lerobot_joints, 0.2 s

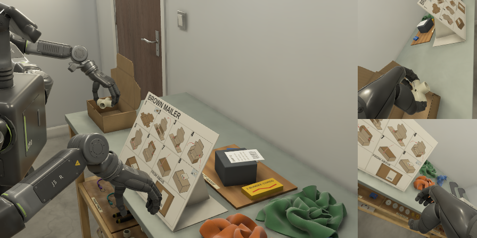R joints 69 75 -54 131 72 -71 34, 411 -253 958, 0 1 -100, 93 37 1, 50, tips 15 14 124, 21 79 125, 4 79 126, -13 80 122, -27 82 109. L joints 69 137 -77 124 126 -43 -39, 216 500 954, 1 0 -100, -97 25 -1, 50, tips 15 -13 124, 20 -78 125, 4 -79 125, -12 -73 121, -28 -75 110. Torso joints 241. Base. Camera 518 -1128 1571, 0 92 -39, 100 0 -1
{"right_j1.pos": 69.4, "right_j2.pos": 74.7, "right_j3.pos": -54.0, "right_j4.pos": 130.9, "right_j5.pos": 72.3, "right_j6.pos": -71.0, "right_j7.pos": 34.0, "right_grip.pos": 52, "right_thumb_x.pos": 14.7, "right_thumb_y.pos": 14.3, "right_thumb_z.pos": 124.2, "right_index_x.pos": 20.7, "right_index_y.pos": 79.4, "right_index_z.pos": 125.5, "right_middle_x.pos": 4.3, "right_middle_y.pos": 79.0, "right_middle_z.pos": 125.6, "right_ring_x.pos": -12.7, "right_ring_y.pos": 79.9, "right_ring_z.pos": 122.0, "right_little_x.pos": -27.5, "right_little_y.pos": 82.0, "right_little_z.pos": 108.9, "left_j1.pos": 69.5, "left_j2.pos": 136.7, "left_j3.pos": -77.1, "left_j4.pos": 124.4, "left_j5.pos": 125.9, "left_j6.pos": -43.4, "left_j7.pos": -38.8, "left_grip.pos": 52, "left_thumb_x.pos": 15.1, "left_thumb_y.pos": -13.5, "left_thumb_z.pos": 124.2, "left_index_x.pos": 20.4, "left_index_y.pos": -78.3, "left_index_z.pos": 125.3, "left_middle_x.pos": 4.5, "left_middle_y.pos": -79.0, "left_middle_z.pos": 125.5, "left_ring_x.pos": -12.4, "left_ring_y.pos": -72.6, "left_ring_z.pos": 121.4, "left_little_x.pos": -27.9, "left_little_y.pos": -74.8, "left_little_z.pos": 109.5, "t1.pos": 241.4, "forward.pos": 0.0, "left.pos": 0.0, "turn_left.pos": 0.0}

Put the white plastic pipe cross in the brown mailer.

{"right_j1.pos": 69.4, "right_j2.pos": 74.6, "right_j3.pos": -54.1, "right_j4.pos": 130.9, "right_j5.pos": 72.2, "right_j6.pos": -71.1, "right_j7.pos": 34.0, "right_grip.pos": 52, "right_thumb_x.pos": 14.8, "right_thumb_y.pos": 13.5, "right_thumb_z.pos": 124.1, "right_index_x.pos": 20.3, "right_index_y.pos": 79.8, "right_index_z.pos": 125.6, "right_middle_x.pos": 4.4, "right_middle_y.pos": 78.3, "right_middle_z.pos": 125.6, "right_ring_x.pos": -12.7, "right_ring_y.pos": 80.1, "right_ring_z.pos": 122.1, "right_little_x.pos": -27.5, "right_little_y.pos": 82.1, "right_little_z.pos": 108.8, "left_j1.pos": 71.1, "left_j2.pos": 137.2, "left_j3.pos": -80.8, "left_j4.pos": 116.4, "left_j5.pos": 126.7, "left_j6.pos": -44.9, "left_j7.pos": -41.2, "left_grip.pos": 37, "left_thumb_x.pos": 15.9, "left_thumb_y.pos": -25.1, "left_thumb_z.pos": 123.4, "left_index_x.pos": 20.8, "left_index_y.pos": -69.0, "left_index_z.pos": 124.1, "left_middle_x.pos": 4.0, "left_middle_y.pos": -73.0, "left_middle_z.pos": 124.3, "left_ring_x.pos": -12.5, "left_ring_y.pos": -72.5, "left_ring_z.pos": 121.4, "left_little_x.pos": -27.9, "left_little_y.pos": -74.6, "left_little_z.pos": 109.5, "t1.pos": 241.4, "forward.pos": -0.1, "left.pos": 0.1, "turn_left.pos": 0.0}
